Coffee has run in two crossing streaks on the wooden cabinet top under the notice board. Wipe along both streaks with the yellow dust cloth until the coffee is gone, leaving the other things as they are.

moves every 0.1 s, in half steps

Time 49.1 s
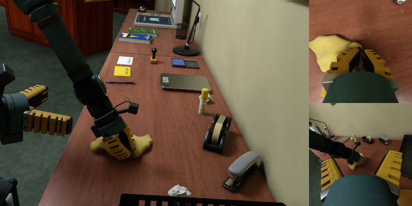C526 R457566380577513562562508422087e386482345 L490616414554582479463500407002e412511442

hold
hold
hold
hold
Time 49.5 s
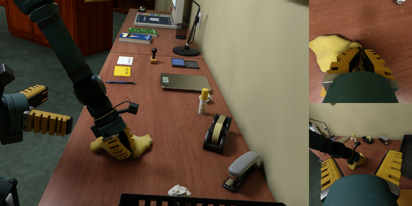C526 R457566380577513562562508422087e386483345 L490616414554582479463500407002e412511442

L500500500500500500536
hold
hold
hold
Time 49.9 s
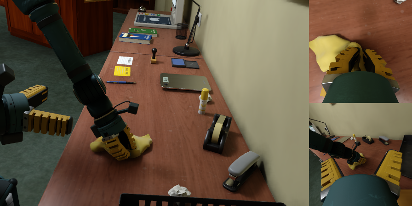C526 R457566380577513562562508422087e386483345 L490616414554582479463500407019e412511441

hold
hold
L500498500500500500518
hold
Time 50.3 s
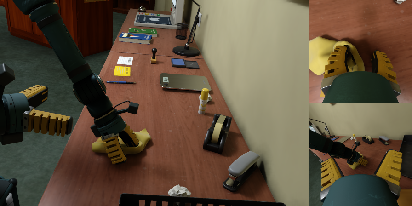C526 R458566380577513562562508422087e386483345 L490616414554582479463500407057e412511442

L500488500500500500532
L496474502
L488454504
L479438507
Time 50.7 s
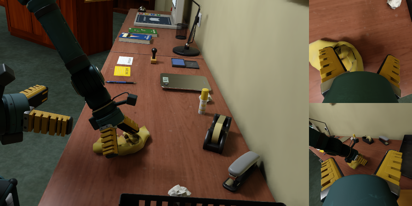C526 R458566380577513562562508422087e386483345 L488608415554581479463500407087e411506443

L470424511501502502500
L461422516
L455422521502500504500
L448424522
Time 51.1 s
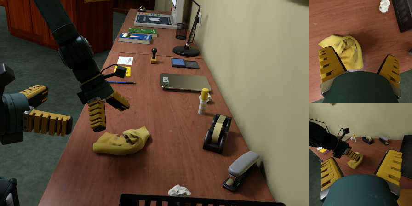C526 R458566380577513562562508422087e386483345 L479591418553582479462501407087e403490451

L442430523
L440438524500500504500e448438534
L446448521e455450535
L456462519502500504500e462462531
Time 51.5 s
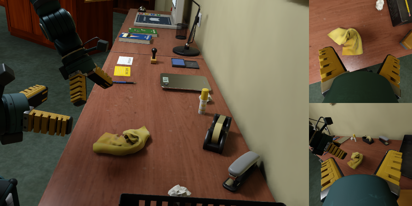C526 R457566380577513562562508422087e386482345 L467578423551583479462500407087e391476458

L472478512
hold
L498498501
hold
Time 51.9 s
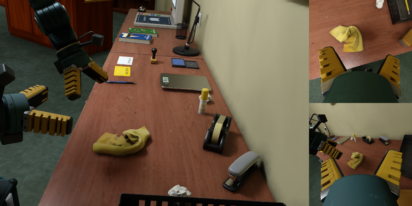C526 R458566380577513562562508422087e386483345 L464576424551584479462500407087e388474460

hold
hold
hold
hold
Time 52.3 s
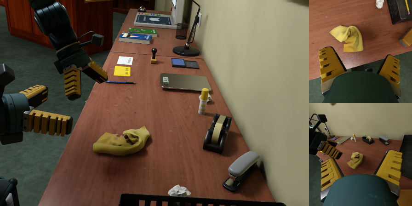C526 R458566380577513562562508422087e386483345 L464576424551584480462500407087e388473461

hold
hold
hold
hold
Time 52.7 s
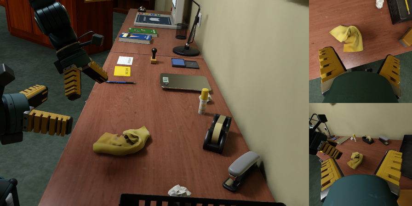C526 R458566380577513562562508422087e386483345 L464576424551584479462500407087e388474461

hold
hold
hold
hold
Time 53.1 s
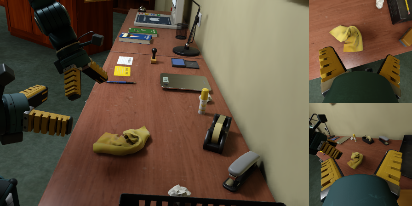C526 R458566380577513562562508422087e386483345 L464576424551584479462500407087e388474460

done
